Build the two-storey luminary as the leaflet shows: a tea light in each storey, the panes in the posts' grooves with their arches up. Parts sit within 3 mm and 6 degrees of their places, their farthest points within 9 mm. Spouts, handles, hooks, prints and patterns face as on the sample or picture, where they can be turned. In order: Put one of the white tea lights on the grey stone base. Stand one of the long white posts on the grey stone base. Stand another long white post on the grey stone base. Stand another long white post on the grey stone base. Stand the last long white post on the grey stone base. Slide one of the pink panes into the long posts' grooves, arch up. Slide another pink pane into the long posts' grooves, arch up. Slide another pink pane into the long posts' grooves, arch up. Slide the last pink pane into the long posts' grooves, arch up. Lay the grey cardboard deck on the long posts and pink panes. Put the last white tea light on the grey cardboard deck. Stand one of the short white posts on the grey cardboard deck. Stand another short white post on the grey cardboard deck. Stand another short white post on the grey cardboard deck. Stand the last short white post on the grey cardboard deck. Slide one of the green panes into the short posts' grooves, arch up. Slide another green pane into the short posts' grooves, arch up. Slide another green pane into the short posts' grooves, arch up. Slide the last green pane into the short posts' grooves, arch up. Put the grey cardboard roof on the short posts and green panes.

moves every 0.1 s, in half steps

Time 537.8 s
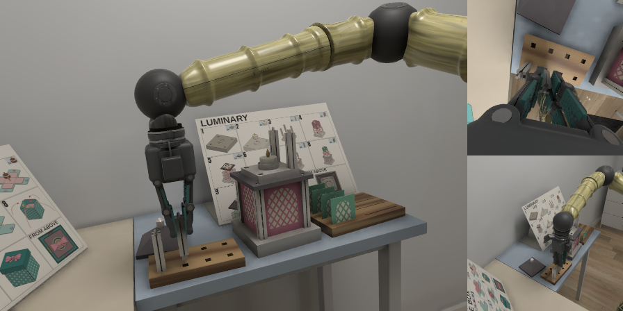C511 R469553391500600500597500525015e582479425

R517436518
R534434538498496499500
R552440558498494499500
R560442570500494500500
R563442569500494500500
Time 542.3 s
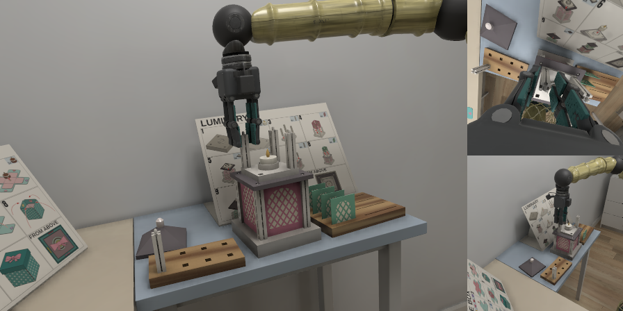C511 R503523428499600500594501535030e623470432

R497432497
R489440491
R480462481
R462498467500502500500
R448530453500504500500
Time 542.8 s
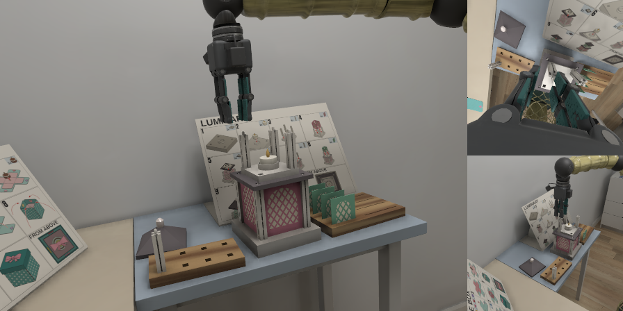C511 R498511424499600500594501534030e618464429

R438550445500504500500
R434556440500504500500
R433556438500504500500
R433556436500504500500
R433556438500504500500
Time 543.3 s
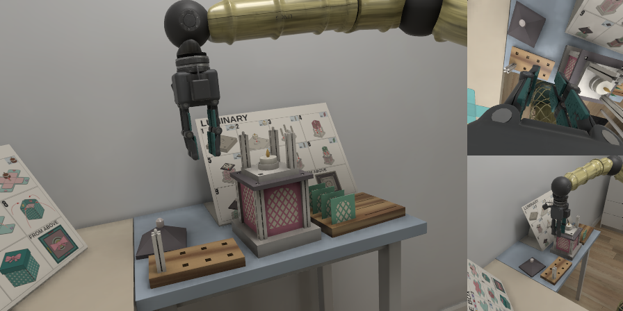C511 R480526408500600500595500530030e598468426

R434556440500504500500
R434554439499504502500
R434554439501504503500
R440554445501504503500
R450552454500504500500
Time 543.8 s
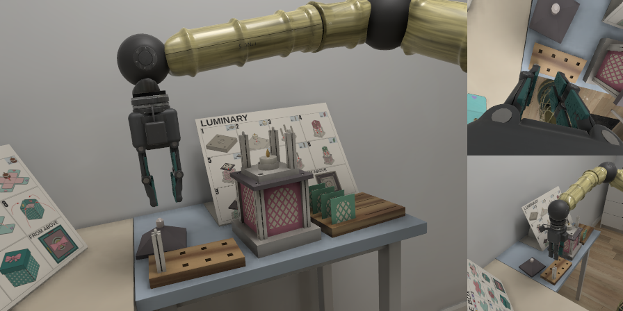C511 R462541391500600500596500526030e578473420

R470542473
R487530488
R499514497
hold
R500498500
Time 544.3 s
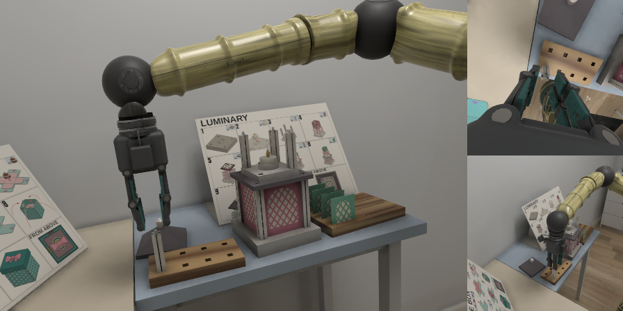C511 R458548388500600500597500525030e572477419

hold
hold
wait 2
R500512500
R500526500
R500540500
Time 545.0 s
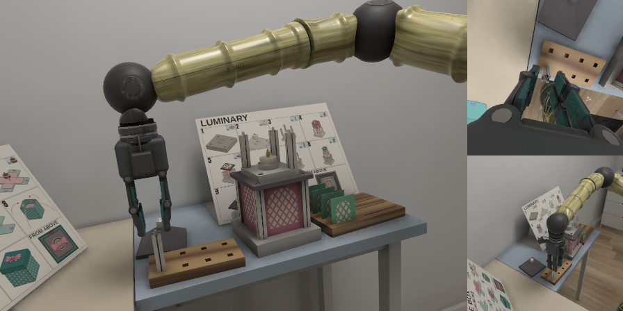C511 R458552388500600500597500526030e572478419

R502548501
R502542501
R500530500499502502500
R500514500
R500504500
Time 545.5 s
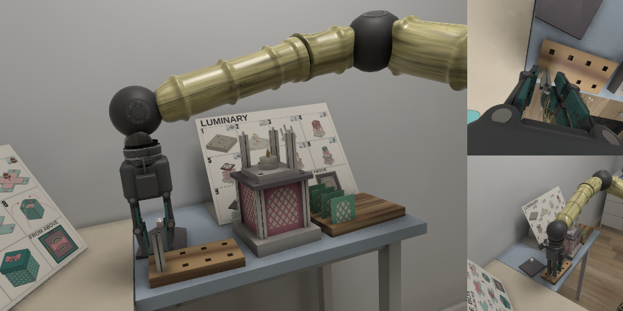C511 R458560388499600500597501525030e571483421

hold
R500500500500500500477
R500500500
hold
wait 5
R501492498
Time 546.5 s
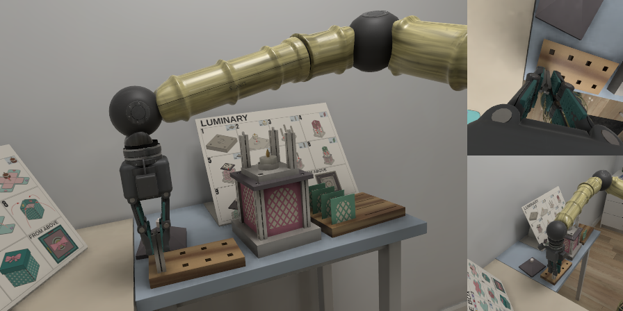C511 R458561388499600500597501525015e571483421

R499482497
R499474497
R501468498
R511462505500508500500
R522458509500516500500
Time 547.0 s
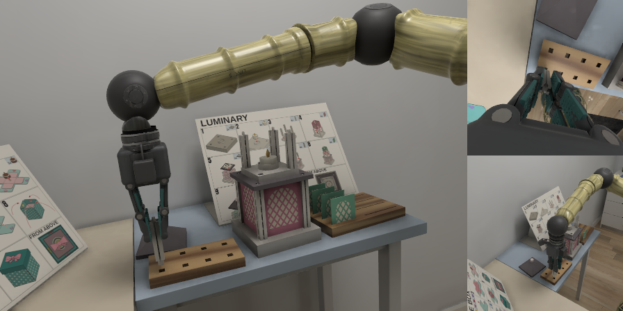C511 R459553388499600500597501522015e573479420

R533460514500526500500
R540466518500534500500
R544470520500536500500
R544470520501536498500
R542468519499536497500
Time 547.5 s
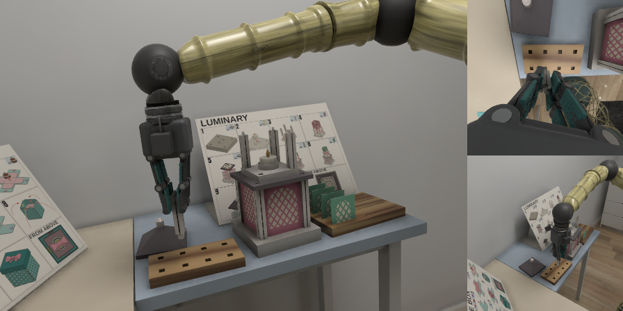C511 R470544393499600501600501492015e585470422

R542468519498536499500
R544468520500536500500
R544470520500536500500
R542470519500536500500
R542470519498536499500
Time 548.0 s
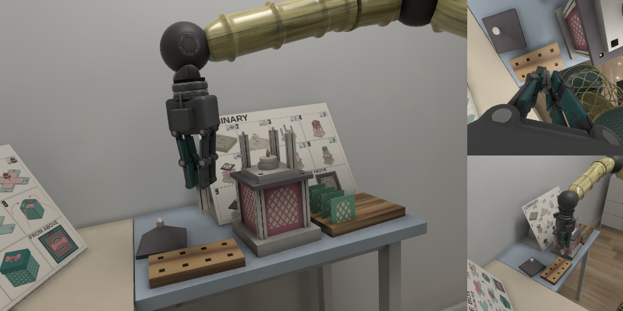C511 R481535398499600500591501458015e598462423

R544468520499536497500
R544468520501538498500
R542470519500536500500
R542470519500536500500
R544468520500536500500
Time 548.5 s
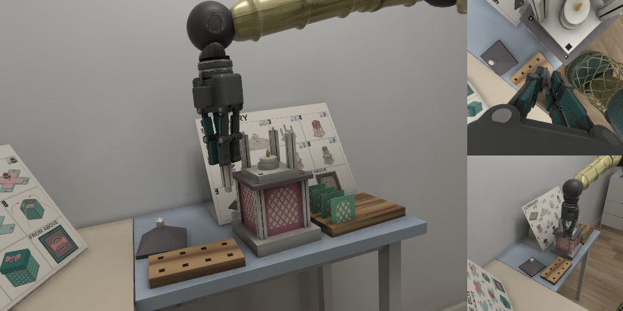C511 R493527404499600500571501429015e611454422

R544468518500536500500
R544470520500536500500
R542470519499536497500
R540472519499534497500
R536480517500530500500
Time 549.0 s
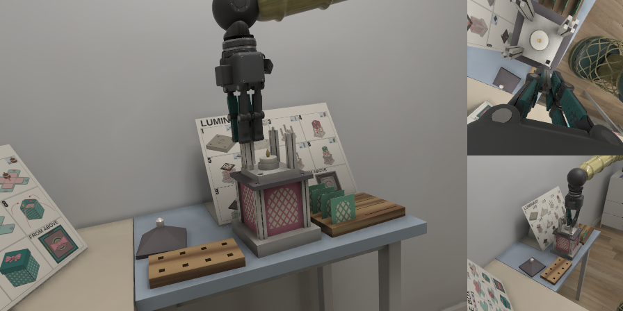C511 R505519409499600500542500409015e624447419

R526498511500518500500
R513512505
R503512503
hold
hold
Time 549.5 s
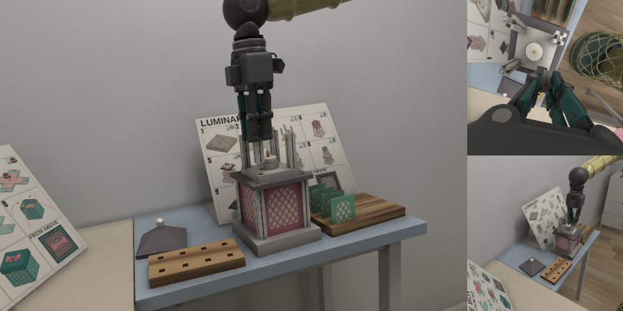C511 R509519411499600500535500406015e628447419

hold
hold
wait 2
R500508500
R500516500502500501500
R500518500
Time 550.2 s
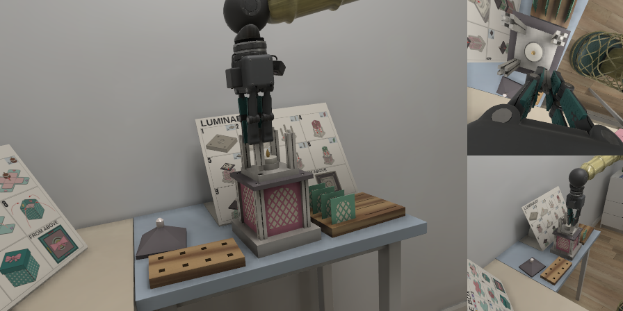C511 R509521411499600500535501406015e628447419

R498516499
R498512499
R500508500
hold
R500504500
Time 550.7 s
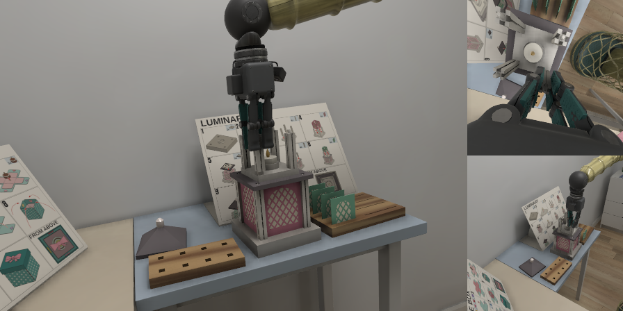C511 R509524411499600501535501406015e628448420

hold
hold
R499510497
R501518498
R500518500
R500516500
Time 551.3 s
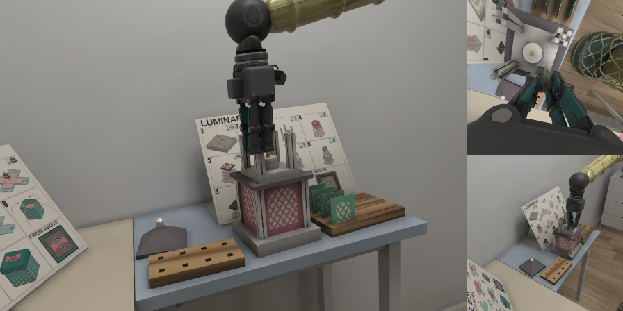C511 R509526411499600501535501406015e628449420

hold
hold
R500506500
R500502500498500499515
R500500500
hold
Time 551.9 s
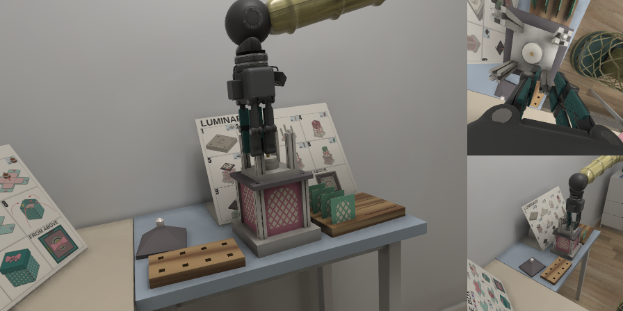C511 R509526411499600500535501406030e628449420

hold
hold
hold
R498488499
R498470499
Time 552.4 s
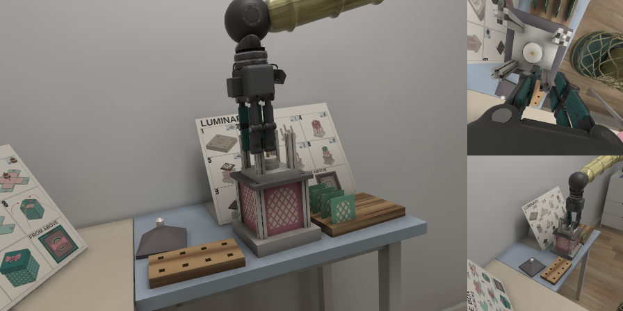C511 R509524411499600500535500406030e628449420

R500448500
R506436500502500501490
R527448509
R548468520
R571490531
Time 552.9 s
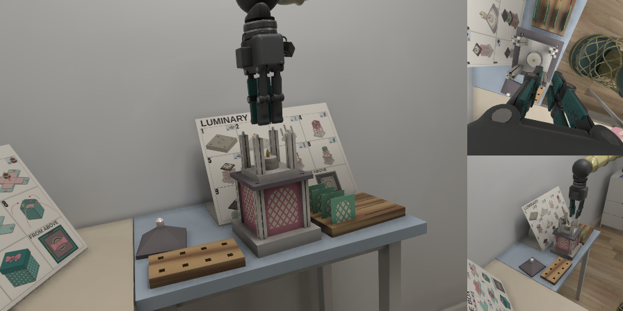C511 R517512414498600501535502406020e635444417

R588506538499500497500
R598510540
R598512540
R594518539500498500500
R588532538
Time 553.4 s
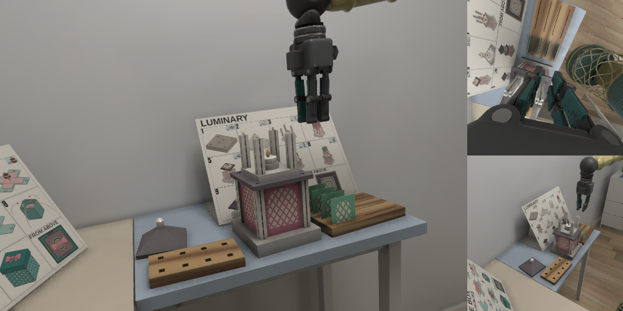C511 R543516425498600501536501407020e661451418

R565558527
R539584516499500497500
R515600506
R502604501
R501598498e492540525
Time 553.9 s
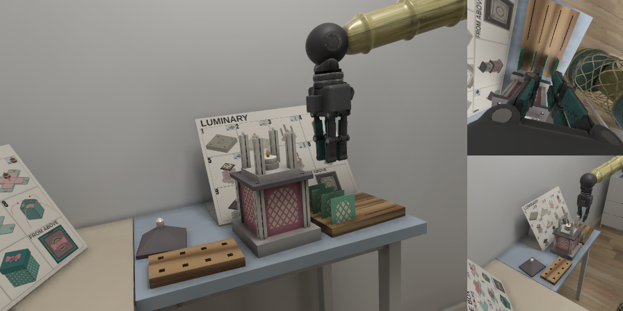C511 R551541428500600500536500407020e669461422

R500586500
R500560500
R499536497
R499516497
hold
